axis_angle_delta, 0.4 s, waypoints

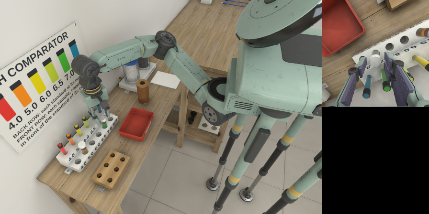R 689 131 97, 0 0 -100, 56 83 0, 40. Base. Camera 289 616 767, 19 -65 -73, -96 -27 -1

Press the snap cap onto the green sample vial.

position: -2.7 2.5 4.4; rotation: -0.01 0.05 1.00 8.4; gripper: 8.0
base: 0.0 0.0 0.0
